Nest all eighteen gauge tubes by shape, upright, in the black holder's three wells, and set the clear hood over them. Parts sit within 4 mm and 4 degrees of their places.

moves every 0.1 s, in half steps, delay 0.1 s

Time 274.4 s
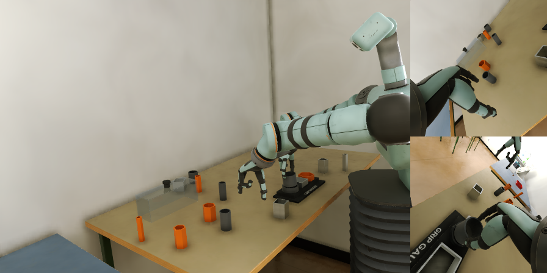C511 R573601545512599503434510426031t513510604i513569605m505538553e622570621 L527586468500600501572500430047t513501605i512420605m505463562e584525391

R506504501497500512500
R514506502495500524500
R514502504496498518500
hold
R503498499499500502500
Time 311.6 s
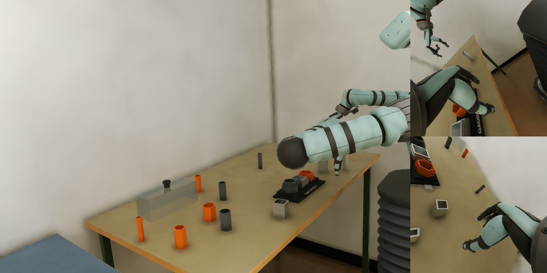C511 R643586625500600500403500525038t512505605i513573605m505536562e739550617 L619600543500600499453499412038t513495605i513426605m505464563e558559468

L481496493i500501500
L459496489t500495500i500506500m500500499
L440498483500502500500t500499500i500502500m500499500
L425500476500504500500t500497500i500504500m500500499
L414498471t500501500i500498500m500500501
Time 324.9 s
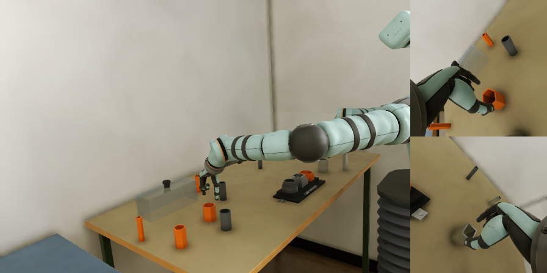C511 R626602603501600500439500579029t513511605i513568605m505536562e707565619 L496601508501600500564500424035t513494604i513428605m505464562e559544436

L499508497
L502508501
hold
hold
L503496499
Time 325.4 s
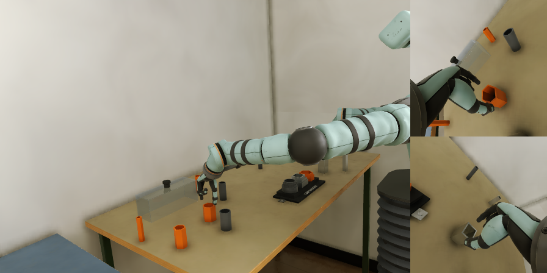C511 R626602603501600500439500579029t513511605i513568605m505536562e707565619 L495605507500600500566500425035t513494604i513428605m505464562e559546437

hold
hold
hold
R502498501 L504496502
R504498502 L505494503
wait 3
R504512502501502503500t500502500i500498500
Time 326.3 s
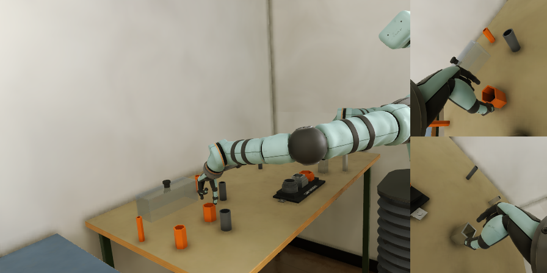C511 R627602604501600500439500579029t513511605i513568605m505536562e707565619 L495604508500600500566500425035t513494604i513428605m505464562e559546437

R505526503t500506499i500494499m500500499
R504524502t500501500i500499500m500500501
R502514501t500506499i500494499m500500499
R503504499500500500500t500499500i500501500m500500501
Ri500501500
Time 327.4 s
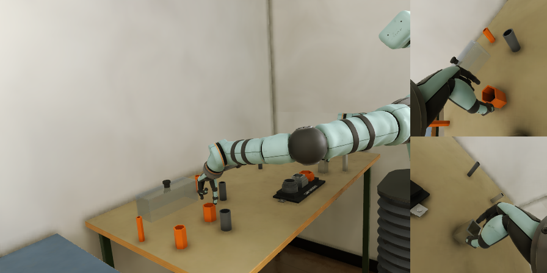C511 R627608604500600500440500580021t513516604i513562605m505536562e709568618 L495604508500600500566500425035t513494604i513428605m505464562e559546437

Rt500504500i500496500
Ri500496500
Rt500501500i500498500
R503496499t500505499i501494499m500500498
R503488499t500509498i501491498m500500497
R501474498t500510498i501490497
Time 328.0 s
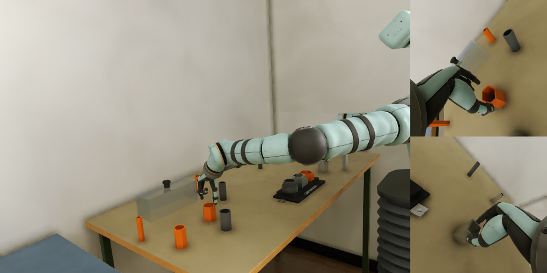C511 R627607604500600500440500580017t513518604i513559605m505536562e709568618 L495604508500600500566500425035t513494604i513428605m505464562e559546437

R496458494t500511498i501489497m500500497
R487446485498498499500t501511498m500500497
R471436468497496501500
R456434453496494500500m500500497
R445444443496492500500
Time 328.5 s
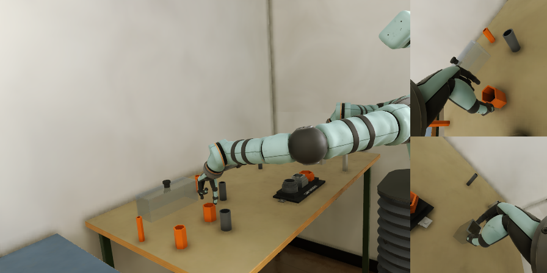C511 R622594599499600499438501579016t513519604i513558605m505536557e702563620 L495604508500600500566500425035t513494604i513428605m505464562e559546437

R440454436493490501500
R438462431493490501500m500500498e414490477
R438472431493490501500
R435480432493490501500
R434486429492488503500m500501498
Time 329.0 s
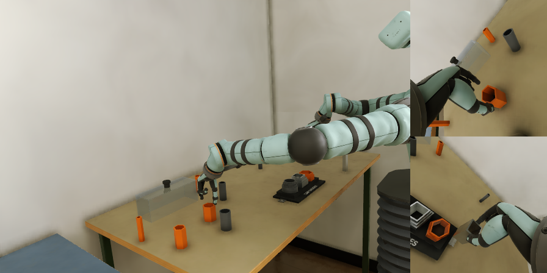C511 R604584580500600493431506572016t513519604i513558605m506537554e678557615 L495604508500600500566500425035t513494604i513428605m505464562e559546437

R434492429492488503500e430512451
R437496433495490502500e434516449
R452502446495494502500
R470506466496496503500
R484510482496496503500
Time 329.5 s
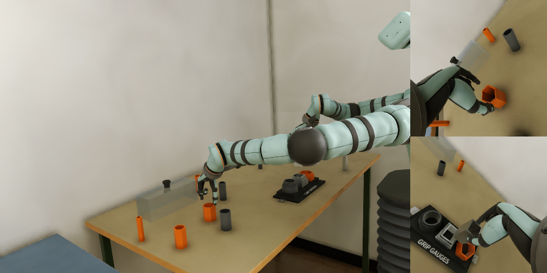C511 R587584563501599487425509566017t513519604i513558605m505538553e659557602 L495604507500600500566500425035t513494604i513428605m505464562e559546437

R495512491
R499512497
R500510500
R503510499
R503508499
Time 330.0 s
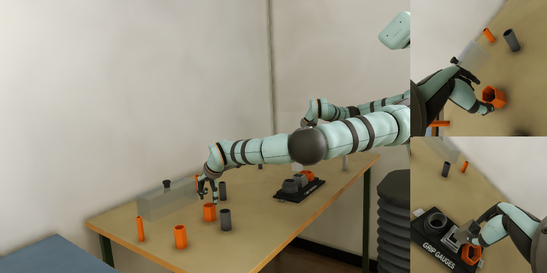C511 R585588561501599486424510565017t513519604i513558605m505538553e658560600 L495604508500600500566500425035t513494604i513428605m505464562e559546437

R504504500
hold
hold
hold
R504502497497500501500 L504512500t500497500i500502500
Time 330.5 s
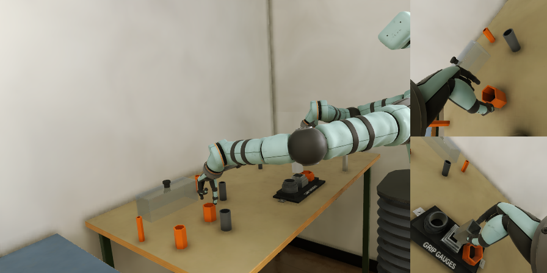C511 R585590561501599486424510565017t513519604i513558605m506538553e658562600 L495604507500600500566500425035t513494604i513428605m505464562e559546437

R504508495496500503500 L504526502t500493500i500507500m500500499
R504506497 L504522502500502500500t500498500i500502500m500499500
R503502499 L503512499t500493500i500506500m500500499
R504502500 L503504499t500501500i500498500m500500501
R504502502
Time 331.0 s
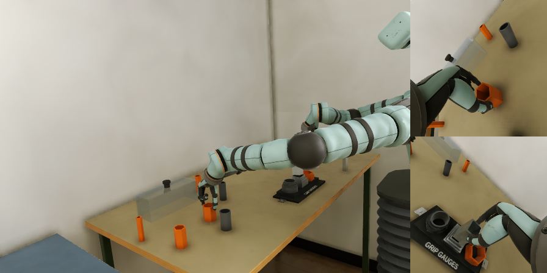C511 R585592560500599485424510565017t513519604i513558605m505538553e659563599 L495610508500600500565500424027t513488604i513434605m505463562e559549438

R503502504
R503502504
R503502493515500501500 Lt500501500
R504502482528500502500
R503500484519500502500
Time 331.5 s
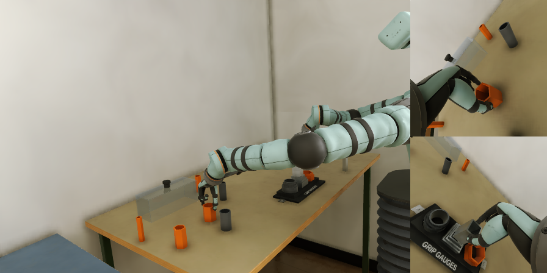C511 R586593560499600492424505565017t513519604i513558605m506538553e658564599 L495610508500600500565500424031t513490604i513431605m505463563e559549438

R503498495506500501500
hold
hold
hold
hold
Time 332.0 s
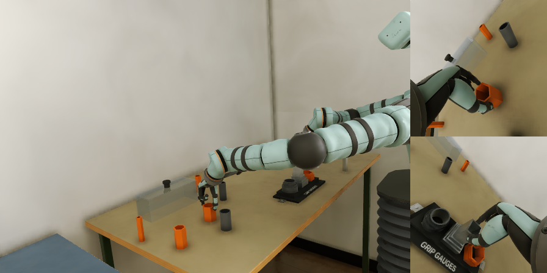C511 R585594559499600498424500565017t513519604i513558605m506538553e656563597 L495610508500600500565500424031t513490604i513431605m505463563e559549438

R504506497 Lt500495500i500505500
R504520497 L504498500
R503530499500502500500 Lt500495500
R502532501 Lt500496500i500505500
R504530502502502501500 Lt500496500i500505500
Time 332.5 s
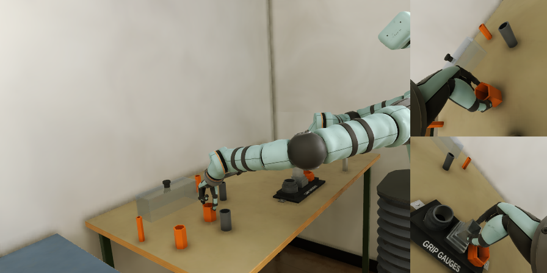C511 R585599558499600498425500566017t513519604i513558605m505538553e657565596 L495610508500600500565500424025t513486604i513435605m505463563e559549438

R504526500 Lt500499500i500502500m500500499
R503516499500502500500 Lt500495499i500505499m500500498
R503508499 Lt501490498i501509498m500500497
R503502499 Lt501489498i501510498
Lt501488498i501511498m500500497
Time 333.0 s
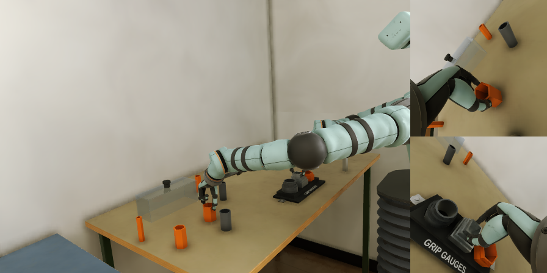C511 R585605559499600499426500567017t513519604i513558605m505538553e658569595 L495610508500600500565500424022t513485604i513437605m505463561e559549438

hold
Lm500500497
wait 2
R504498500t501506499i501495499 L504480500t500488498i501512498m500500497
Rt501500500i500499500 L505464503
Rt500499500i500501500 L518454509
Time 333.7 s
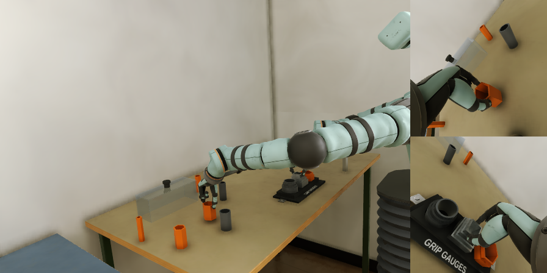C511 R586606559499600499426500567017t513518604i513559605m505538553e658569595 L495608508500600500565500424022t513485604i513437605m505463556e559548437

R502494501t500498500i500502500 L534448518500498500500m500499498
R502480501t500498500i500502500 L555444533499498497500t501487498
R504464502t500497500i500503500 L573446546500498496500
R506462507t500497500i500504500m500500501 L583454553502498496500
R506464516501502498500i500504500m500499505 L589462555502498496500
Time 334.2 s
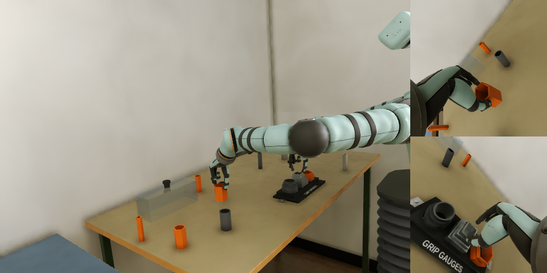C511 R586601559499600499426500567022t513515604i513562605m506538553e657568596 L509595516501600500567499425022t513485604i513437605m505462553e560540435

R505468536503506499500 L592470554500496496500e494484522
R507472554500508500500m500500505 L593476555500496496500
R512482578500510500500i500501500m500500505 L594480558501498494500
R515494595500512500500m500500505 L594484558501498494500
R516498603500514500500 L592486559502496496500
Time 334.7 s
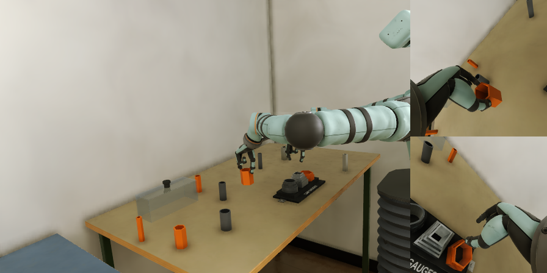C511 R587595574500600499430500572025t513513604i513565605m505537560e662563602 L534588532505600501569497428022t513485604i513437605m505462553e558537440

R515496604502514501500 L593492557502496496500
R515496604502514501500 L593494555500498496500
R514496602500514500500 L593494557500498496500
R514498602500514500500 L594496558503498495500
R516498603502516501500 L594498558503496495500
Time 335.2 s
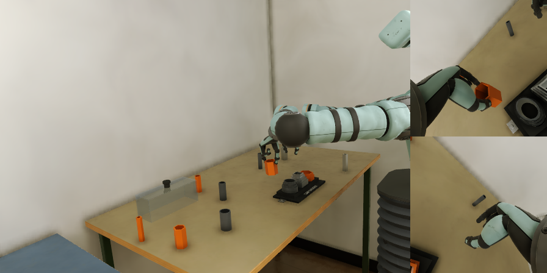C511 R590595603500600499441501581025t513513604i513565605m505537562e673562611 L559587548509600502571495430022t513485604i513437605m505462553e556539455

R517496601502516501500 L593496557
R514496602502514501500 L592496554502498496500
R514496602502514501500 L593496555502498496500
R515496600502516501500 L590498553502496496500
R515496600502516501500 L573502543
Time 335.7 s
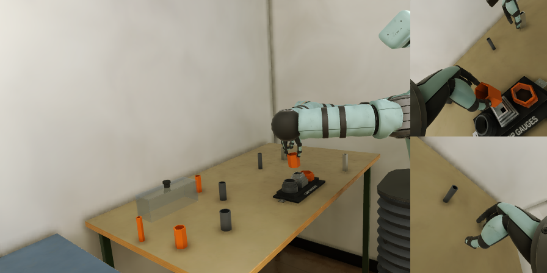C511 R594595633500600499453501588025t513513604i513565605m505537562e680559615 L585587565512599504573494432022t513485604i513437605m505462553e558540479

R512494601502514501500 L554504530501498498500
R511494598502512501500 L534510516501500498500
R512498592503512499500 L518514509
R509502566503510499500 L508514502501500498500
R504508537502506501500 L504514497
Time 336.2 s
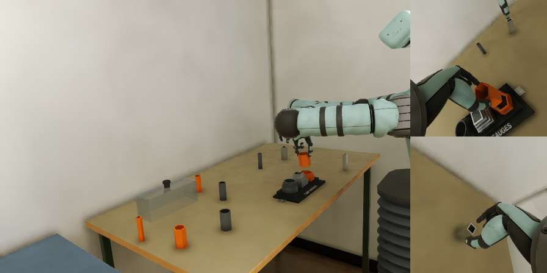C511 R597595660501600499465501594025t513513604i513565605m505537562e677555614 L596591572513599504574493433022t513485604i513437605m505462553e563542493

R501510516 L502512496
R502512505 L501510498
R502512501
R501508498
R502502496
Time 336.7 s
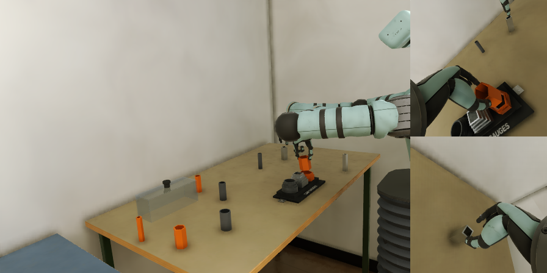C511 R597599665500600500466501594025t513513604i513565605m505537562e675555613 L596594572514599504574493433022t513485604i513437605m505462553e563544493

hold
hold
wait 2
R501496494 L500498496
hold
hold
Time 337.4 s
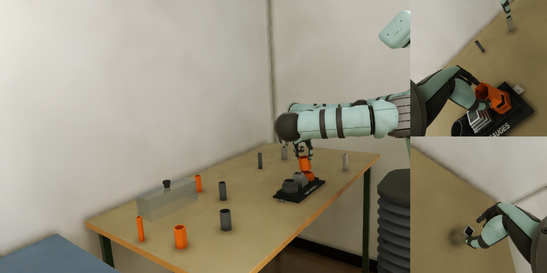C511 R597600664500600500466500594025t513513604i513565605m505537562e675556613 L596594572514599504574493433022t513485604i513437605m505462553e563545493

hold
R504510497t499501500i500499500 L504504497502500501500
R504524497502500501500t500505500i501495500m500500499 L506510496
R504522497t499502500i500498500m499500500 L504508497
R504512497t500503500i500498500 L501504498
R502502496t500507499i500494499m500500499 L501502498
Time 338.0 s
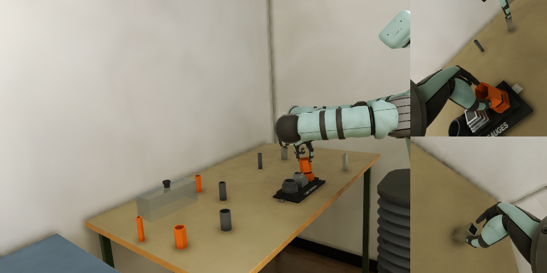C511 R597604664500600500466500594021t513516604i513562605m505537562e675558613 L596596571513599505574493433022t513485604i513437605m505462553e563546493

Rt500501500i500499500m500500501 L501502498
Rt500505499i500495499m500500499 L497502496
Rt500497501i500502501m500500501 L497502496501500503500
L507502499498500514500e509490524
L517504501493500525500
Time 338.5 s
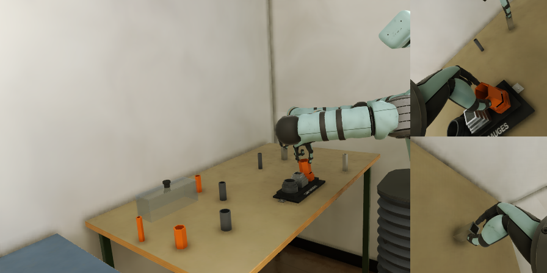C511 R597605664500600500466500594015t513520604i513559605m505536562e675558612 L596598571513599505574494433022t513485604i513437605m505462553e563547492

Rt500499500 L514500502493500519500
hold
hold
hold
hold
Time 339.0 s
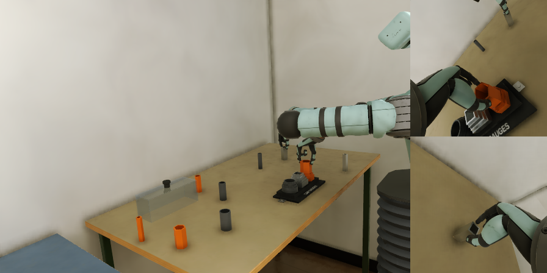C511 R597605665500600500466500594020t513517605i513562606m505536562e675559613 L598598572500600501574501433022t513485604i513437605m505462553e566544499

R502498496t500504500i500496500 L501512498
Rt500506500i500494500 L503528499t500489498
R504498497 L501532498i501511498
Rt500505500i500494500 L502532496t500490498
R502496496t500505500i500494500 L502524496499500502500
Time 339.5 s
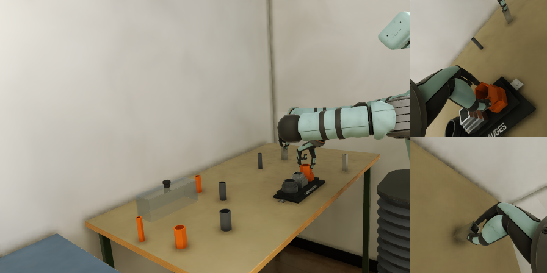C511 R597605664500600500466500594013t513522605i513557606m505536562e675559613 L597604572501600501574500433022t512485604i513437605m505462553e567548499

Rt500502499i500496499 L501514498i501510498
Rt501506498i501493498m500500499 L501504498
Rt501510497i502490496m500500497
Ri501491497 Lt501490499
Rt501511497i501490497m500500497
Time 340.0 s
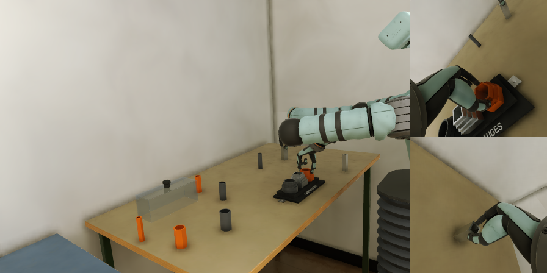C511 R597605664500600500466500594011t513522604i513555605m505537561e675559613 L598608572500600501574501433023t512485604i513437605m505462553e567551499

Rm500500497
hold
R502492496 Lt501493499i501507499
R502478496t500510498m500500497 Lt500498500i500502500
R502462492 L502500496t500501500i500499500
